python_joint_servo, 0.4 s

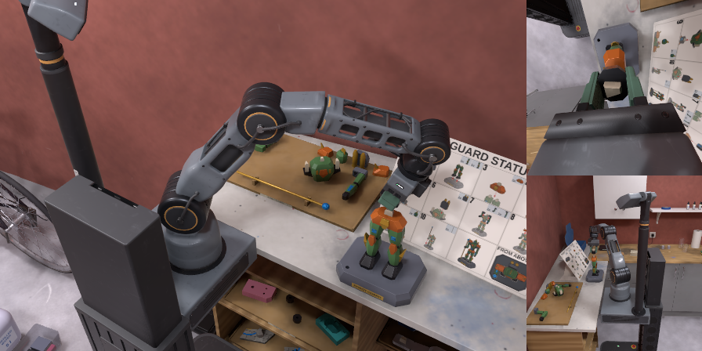R joints 62 30 75 9 92 26, 303 -399 263, 0 34 -94, 100 1 0, 35. Torso joints 580. Base. Camera -615 -714 1121, 62 45 -64, 56 -83 -4
arm.servo_j([1.088, 0.532, 1.312, 0.160, 1.609, 0.457])
arm.gripper.move(0.035)
torso.move(0.580)
base.move(0.000, 0.000, 0.000)

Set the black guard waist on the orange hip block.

arm.servo_j([1.085, 0.532, 1.329, 0.155, 1.581, 0.456])
arm.gripper.move(0.024)
